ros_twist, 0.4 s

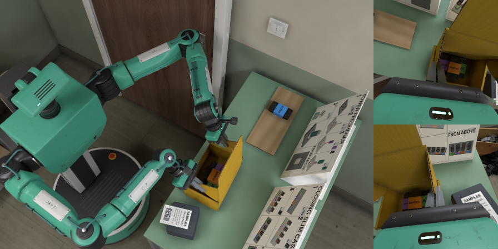R 653 161 163, 75 14 -64, 18 -98 0, 2. L 618 370 178, 44 9 -89, 22 -98 1, 2. Base. Camera 945 -250 1567, -32 37 -87, 79 61 -3

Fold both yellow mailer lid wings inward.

right_twist: {linear: {x: -0.041, y: -0.003, z: -0.057}, angular: {x: 0.12, y: -0.65, z: -0.08}}
right_gripper: {position: 0.000}
left_twist: {linear: {x: -0.051, y: -0.014, z: -0.058}, angular: {x: 0.13, y: -0.65, z: 0.10}}
left_gripper: {position: 0.000}
cmd_vel: {linear: {x: 0.000, y: 0.000}, angular: {z: 0.000}}
